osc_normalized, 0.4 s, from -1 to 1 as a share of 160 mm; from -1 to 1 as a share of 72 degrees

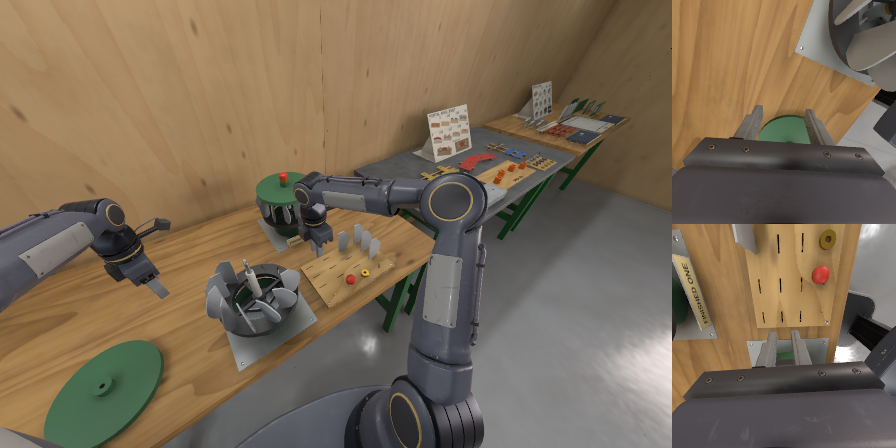R 508 -137 150, 1 -1 -100, -96 -29 0, 20. L 513 284 176, 0 -1 -100, -86 -51 1, 60. Base. Camera 52 -29 671, 70 -26 -66, -35 -94 0

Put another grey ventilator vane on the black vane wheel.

[0.387, -0.433, -0.225, 0.002, 0.008, -0.027, 0.63, 0.002, -0.003, 0.000, 0.000, 0.000, 0.000, -0.09, 0.000, 0.000, 0.000]
